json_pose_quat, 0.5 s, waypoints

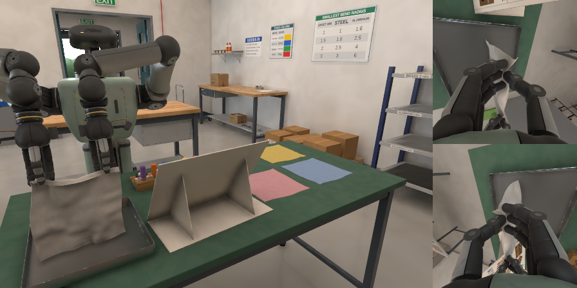R 598 -162 241, 34 6 -94, -93 -13 -35, 0, tips 0 -7 144, 23 4 145, 0 11 147, -23 4 144. L 578 -1 239, 34 5 -94, 93 12 35, 0, tips 0 6 143, 23 -4 145, 0 -11 147, -23 -4 144. Base. Camera 1372 21 537, -88 36 -30, 38 92 0
{"right": {"position": [0.598, -0.162, 0.241], "rotation": [0.137, -0.744, 0.644, -0.113], "gripper": 0.000, "thumb": [0.000, -0.007, 0.144], "index": [0.023, 0.004, 0.145], "middle": [0.000, 0.011, 0.147], "ring": [-0.023, 0.004, 0.144]}, "left": {"position": [0.578, -0.001, 0.239], "rotation": [0.115, 0.650, 0.740, 0.134], "gripper": 0.000, "thumb": [0.000, 0.006, 0.143], "index": [0.023, -0.004, 0.145], "middle": [0.000, -0.011, 0.147], "ring": [-0.023, -0.004, 0.144]}, "base": [0.000, 0.000, 0.000]}

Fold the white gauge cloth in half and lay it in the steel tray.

{"right": {"position": [0.624, -0.158, 0.216], "rotation": [0.147, -0.743, 0.642, -0.121], "thumb": [0.000, -0.001, 0.141], "index": [0.023, 0.004, 0.144], "middle": [0.000, 0.003, 0.144]}, "left": {"position": [0.603, 0.003, 0.213], "rotation": [0.121, 0.648, 0.738, 0.142], "thumb": [0.000, 0.000, 0.141], "index": [0.023, -0.005, 0.145], "middle": [0.000, -0.004, 0.144], "ring": [-0.023, -0.003, 0.144]}}
